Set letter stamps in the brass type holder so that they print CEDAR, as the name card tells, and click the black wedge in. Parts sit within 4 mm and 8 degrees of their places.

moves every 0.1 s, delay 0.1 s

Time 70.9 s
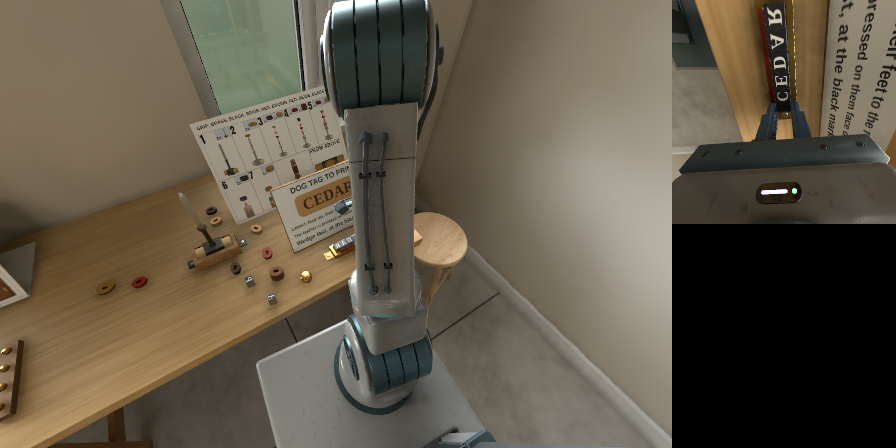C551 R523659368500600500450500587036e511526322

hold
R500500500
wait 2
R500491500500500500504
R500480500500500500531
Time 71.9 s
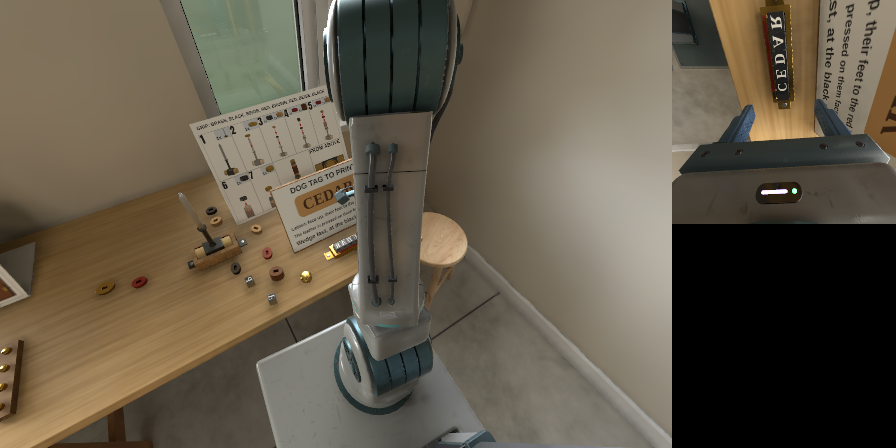C551 R523646368500600500450500587097e512520309

R500468500
R500478500
R500489500
hold
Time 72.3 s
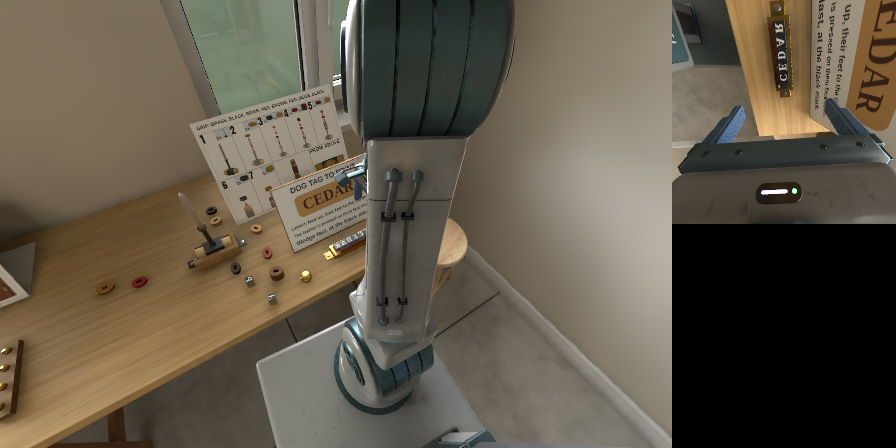C551 R523635368500600500450499587110e515518301

hold
hold
R500500500
hold
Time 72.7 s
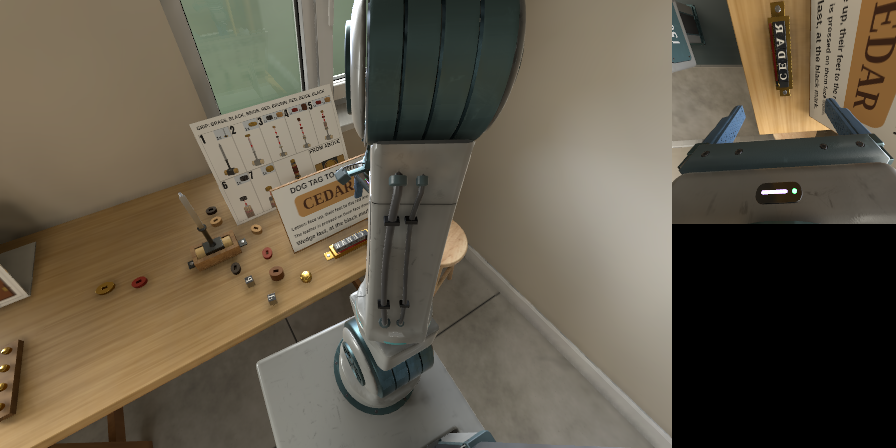C551 R523634368500600500450500587110e515518301

hold
hold
hold
hold
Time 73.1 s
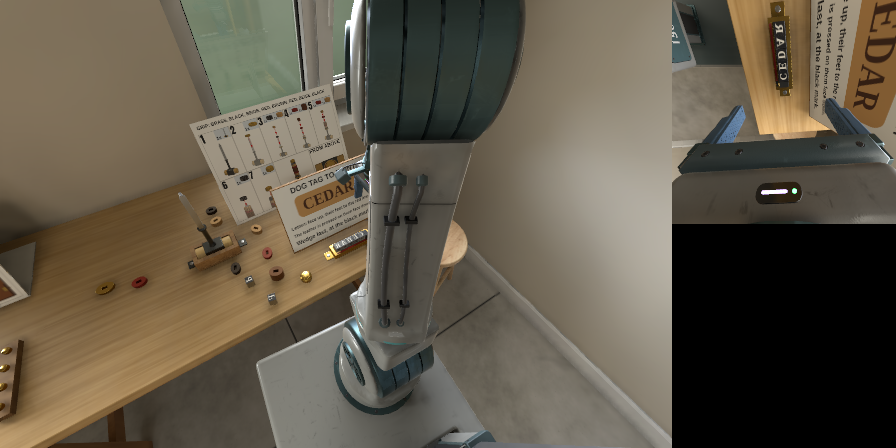C551 R523634368500600500450500587110e515518301

hold
hold
hold
hold
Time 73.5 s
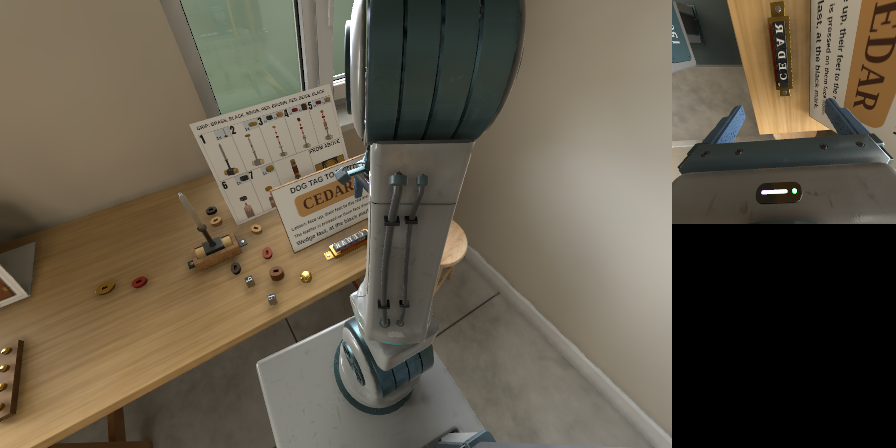C551 R523634368500600500450500587110e515518301

done
